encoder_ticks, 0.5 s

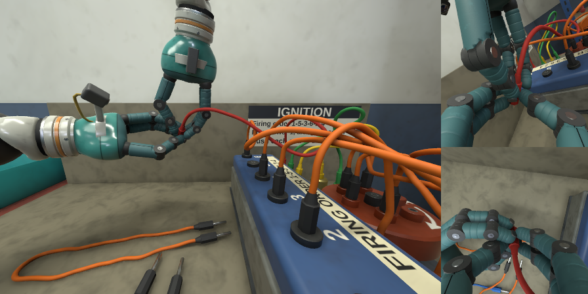R joints 121 39 -91 92 -77 64 -24, 501 46 1040, 22 21 -95, 21 -97 -16, 8, tips 0 -15 147, 12 9 148, -12 11 149. L joints 31 38 -14 114 90 -38 15, 503 60 1025, 46 -89 -6, -74 -34 -58, 8, tips 0 13 146, 12 -11 146, -12 -13 146. Torso joints 469. Base. Head -4 13. Camera 201 -7 1070, 97 -7 -23, -7 -100 0
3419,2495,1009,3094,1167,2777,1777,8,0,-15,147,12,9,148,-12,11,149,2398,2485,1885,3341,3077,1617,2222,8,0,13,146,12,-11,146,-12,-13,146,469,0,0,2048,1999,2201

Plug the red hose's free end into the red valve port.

3419,2493,1010,3092,1167,2776,1777,0,0,12,132,12,-11,137,-12,-14,136,2398,2483,1885,3342,3077,1618,2222,0,0,4,142,12,-1,141,-12,-7,144,469,0,0,2048,1999,2201
